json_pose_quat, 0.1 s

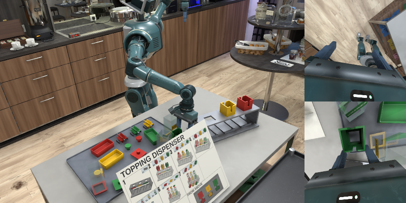R 360 -660 88, -8 -11 -99, -81 59 0, 55. L 301 291 430, 0 0 -100, 0 -100 0, 110. Base. Camera 425 -1632 831, -19 84 -50, 98 18 -6
{"right": {"position": [0.360, -0.660, 0.088], "rotation": [0.062, 0.450, -0.890, 0.033], "gripper": 0.055}, "left": {"position": [0.301, 0.291, 0.430], "rotation": [0.000, -1.000, -0.001, 0.000], "gripper": 0.110}, "base": [0.000, 0.000, 0.000]}

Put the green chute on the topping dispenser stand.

{"right": {"position": [0.364, -0.656, 0.127], "rotation": [0.061, 0.466, -0.882, 0.034], "gripper": 0.050}, "left": {"position": [0.300, 0.291, 0.430]}}
